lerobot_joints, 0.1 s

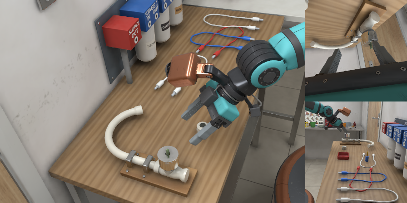R joints -48 -19 127 -3 26 3, 434 402 131, 50 52 -70, -72 69 0, 76. Camera 104 885 755, 50 -55 -67, -80 -59 -11
{"j1.pos": -47.6, "j2.pos": -18.7, "j3.pos": 127.1, "j4.pos": -2.9, "j5.pos": 25.6, "j6.pos": 3.4, "grip.pos": 69}

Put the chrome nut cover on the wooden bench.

{"j1.pos": -50.4, "j2.pos": -13.6, "j3.pos": 125.1, "j4.pos": 0.0, "j5.pos": 22.2, "j6.pos": 0.0, "grip.pos": 69}
